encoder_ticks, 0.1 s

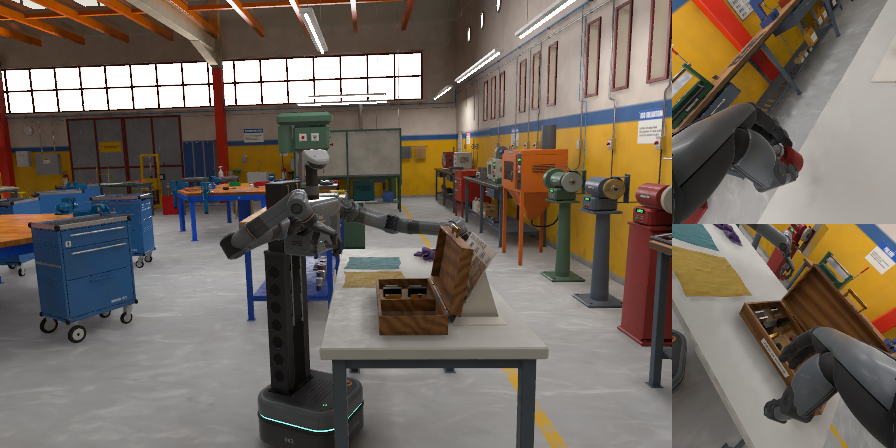R joints -35 69 65 127 117 -91 -30, 342 -418 1047, 1 1 -100, 65 76 1, 60, tips 17 9 124, 27 85 125, 6 85 125, -13 40 67. L joints 49 52 -41 73 55 -53 20, 751 335 866, 7 -1 -100, -99 10 -7, 23, tips 16 -25 123, 25 -65 125, 6 -65 124, -13 -41 58. Torso joints 581. Base. Camera 1220 -2008 1429, -46 88 -15, 89 46 -3
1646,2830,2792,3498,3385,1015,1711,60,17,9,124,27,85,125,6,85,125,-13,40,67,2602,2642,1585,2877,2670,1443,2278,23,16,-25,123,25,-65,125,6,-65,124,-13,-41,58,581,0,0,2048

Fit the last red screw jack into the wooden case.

1645,2829,2794,3499,3386,1014,1711,59,17,9,124,27,84,125,6,85,125,-13,40,67,2607,2673,1597,2931,2681,1405,2297,9,20,-52,115,24,-50,120,6,-54,119,-13,-42,57,581,0,0,2048
